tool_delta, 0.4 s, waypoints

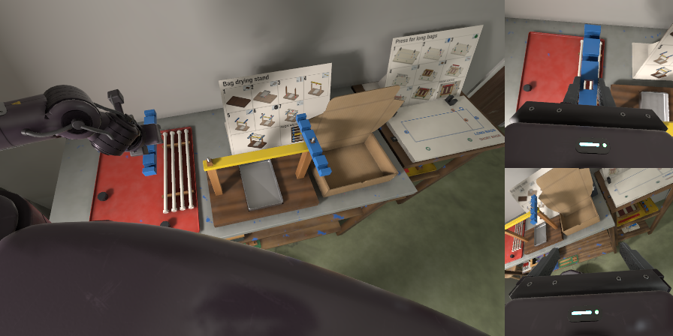R 580 399 34, -21 64 74, 96 26 5, 110. L -292 520 393, -12 82 56, 98 1 20, 30. Base. Head 17 60. Camera 803, 0 87 50, 100 0 0

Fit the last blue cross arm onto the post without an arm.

R500501500 L474611431500500499470 B500500500 E500500
